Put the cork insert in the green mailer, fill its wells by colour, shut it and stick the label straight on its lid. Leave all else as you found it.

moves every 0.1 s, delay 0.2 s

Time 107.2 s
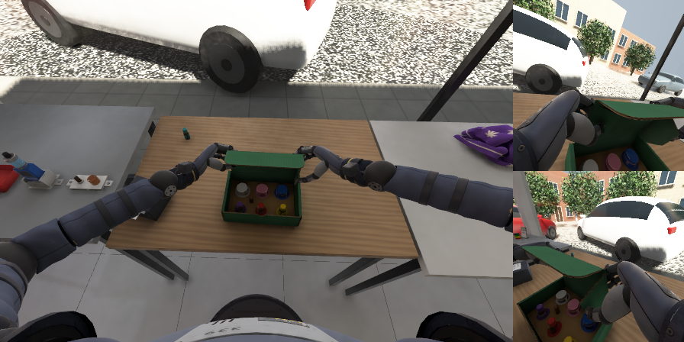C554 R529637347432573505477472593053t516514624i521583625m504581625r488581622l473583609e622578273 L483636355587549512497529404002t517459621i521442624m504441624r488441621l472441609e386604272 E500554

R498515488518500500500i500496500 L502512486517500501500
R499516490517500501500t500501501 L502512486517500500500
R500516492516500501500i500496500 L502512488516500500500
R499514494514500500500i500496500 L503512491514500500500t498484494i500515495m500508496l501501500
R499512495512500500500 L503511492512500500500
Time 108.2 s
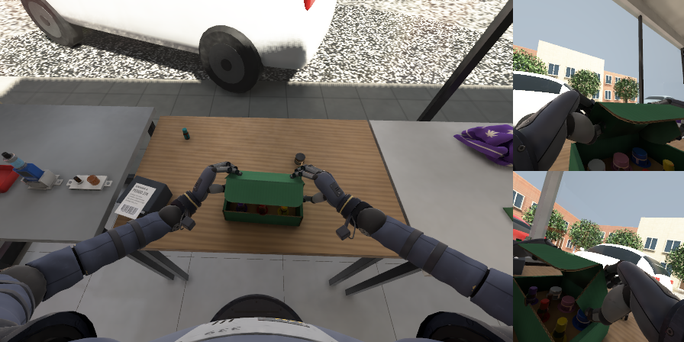C554 R529648340434564540475431568053t515512625i521580626m504581625r488581622l473583609e614606247 L483643345587536533497571430002t516459622i521443625m504442624r488441621l473443609e389612264 E500554

R522477495500500500500t500504499m500498500r500498500l500498500
R518468500498503498500t500505499i500498500
R511462509496506495500t500501500i500502501
R497464515494508492500 Lt497484493m501509495l500501500
R485469517492510491500i500502500
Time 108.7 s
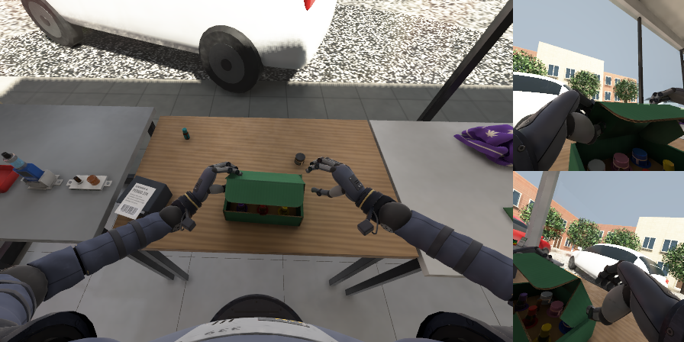C554 R540636339436566541476433570046t515516624i521576625m504579625r488580622l472581609e621597244 L483643345588535533497572431002t516459622i521443625m504442625r488441621l473443609e389612264 E500554

R478469512492512490500
R476469505492513489500
R473475496492513489500 Lt497485493l501502500
R469483489491512489500e455531526
R464495484491512489500e449528526
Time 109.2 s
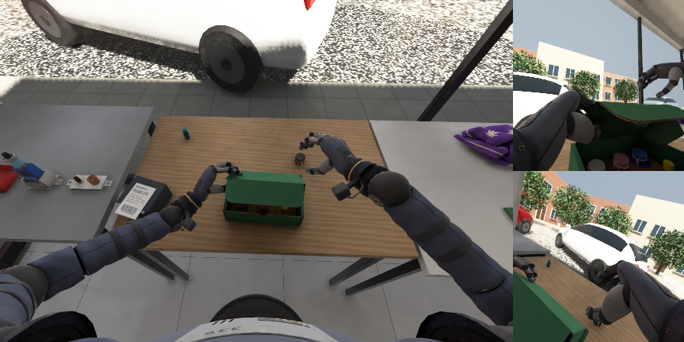C554 R531618345458581541481448583049t515515625i521578625m504579625r488580622l472581609e610611246 L483643345588535533497572431002t516459622i521443625m505442624r488441621l472443609e389612264 E500554

R461505481491512489500e442527522
R461508477491512489500e438523519 Lt497485494i499514494l501500499
R463507475492512489500e438517518
R466506476492512489500e441511516
R471508478492511490500e447506512
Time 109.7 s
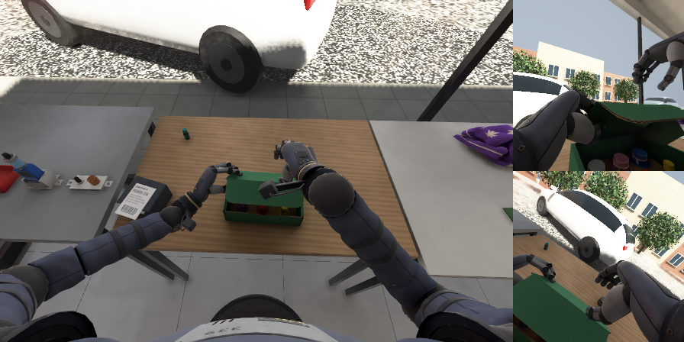C554 R513618336482592534492464593049t515515625i521578625m504579625r488580622l472581609e580627258 L483643345588535533497572431002t516460622i521443625m505442624r488442621l473444609e389612264 E500554

R481512487494508493500e468502504
R491516496496504496500e488501498
R498512501e497501498
R500505501e500501499
hold
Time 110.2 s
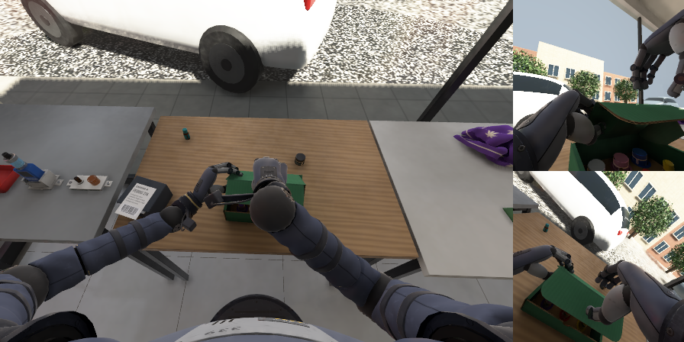C554 R500624327501597524504476597049t515515625i521578625m504579625r488580622l472581609e558630263 L483643345588535533497572431002t516460622i522443625m505443624r488442621l473444609e390612264 E500554

Lm500509495l501500500
R501501500500501500500
R503505501501502500500
R505509502502503500500
R506511502503503500500
R505511502505503500500
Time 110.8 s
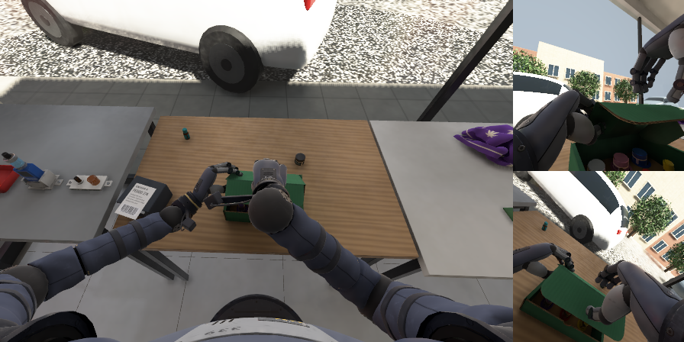C554 R501626327501597525506475597049t515515625i521578625m504579625r488580622l472581609e559631262 L483643345588535533497572431002t516460622i522443625m505443624r488442621l473443609e389612264 E500554

R503511502508502499500
R501511502511501499500
R501512503512500499500 Lm500510494r500501500
R501513505512500499500
R501513509508500500500
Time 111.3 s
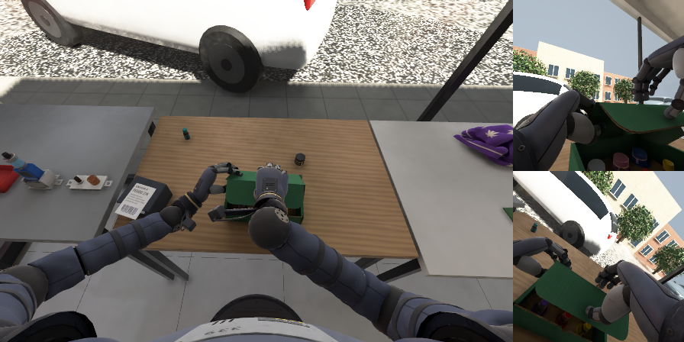C554 R503632329504592539509461592049t515514625i521578625m504579625r488580622l472581609e564632256 L483643345588535533497572431002t516460622i522444625m505443624r488442621l473443609e389612264 E500554

R501513511
R502512512498500500500t500502500e504498507 Lt498484494r500502499
R502510512496500500500
R502508513492500501500 Lt498486495i499511495m500509495l500499500
R501506512489500501500 Lt498488496i499509496m500507496r500501500
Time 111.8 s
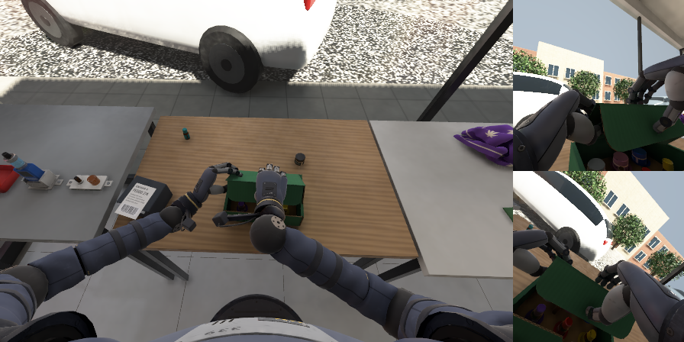C554 R503638334504589545509455589050t515514625i521578625m504579625r488580622l472581609e568631255 L483643345588535533497572431002t516461623i522444624m505443623r488442621l473444609e389612264 E500554

R501505509489500501500t500503499 Lt498490496i499508497m499506497
R500503507492500501500 L500500501500500501500t499492497i499506498m500504498
R500503505493500500500 L500502503500504502500t500497499i500502499m500502499r500501500
R500504503492500500500t502505500 L501503503500507502500t500501500i500499500m501499500r500499500
R500504501496500501500 L501505501500505502500t500502500i501498500m500498500r500498500l500498500
